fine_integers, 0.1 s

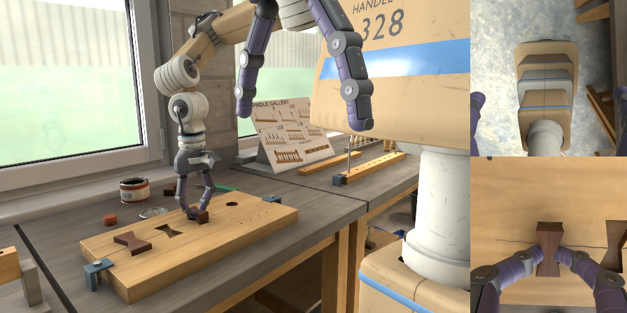R 187 -457 58, -1 0 -100, 99 17 -1, 6, tips 0 -11 145, 0 11 146. L 283 -27 316, 0 0 -100, 0 -100 0, 126, tips 0 75 146, 0 -74 147. Base. Camera 480 198 338, -51 -83 -22, -85 53 -4
18709,-45677,5808,-20245,-23933,157,634,0,-1149,14543,0,1145,14597,28254,-2670,31566,-31396,8,22,12610,0,7455,14602,0,-7402,14656,0,0,0

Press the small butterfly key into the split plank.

18694,-45577,5743,-20238,-23933,149,0,0,819,13526,0,-1840,12884,28264,-2667,31559,-31398,6,22,12610,0,7456,14602,0,-7402,14657,-13,11,1
